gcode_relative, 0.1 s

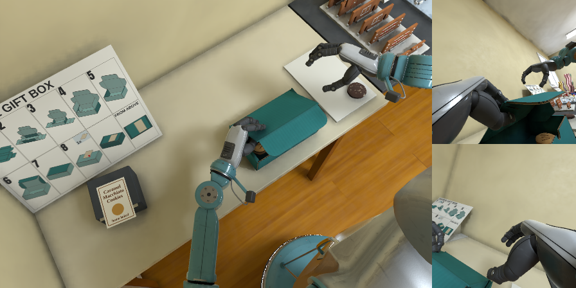R 489 -157 189, 35 59 -73, 86 12 50, 62, tips 15 8 124, 21 85 125, 4 85 125. L 469 31 123, 21 -86 -46, -59 26 -76, 3, tips 15 -30 125, 22 -48 125, 5 -48 125. Base. Camera 162 283 900, 38 -16 -91, -50 -86 -6

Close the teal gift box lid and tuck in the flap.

T1 G91 G1 X-2.0 Y10.0 Z0.1 A-1.5 B1.5 C-3.7 S61.8
T2 G91 G1 X0.0 Y0.0 Z0.0 A0.0 B0.0 C0.0 S0.0
